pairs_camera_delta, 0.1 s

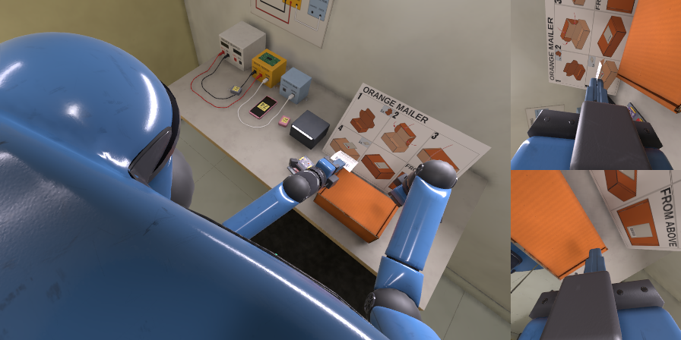R 447 90 768, 14 34 93, 87 -49 5, 0. L 272 -19 788, 73 -31 60, -26 69 68, 0. Base. Camera 1675, 0 -49 -87

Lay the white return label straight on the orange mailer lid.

R: position x=+0 y=+0 z=+0 | L: position x=+27 y=+42 z=-24 rotation rx=+0.7 ry=+0.5 rz=-0.3 grip=+1 | base forward=+0 left=+0 turn_left=+0.0
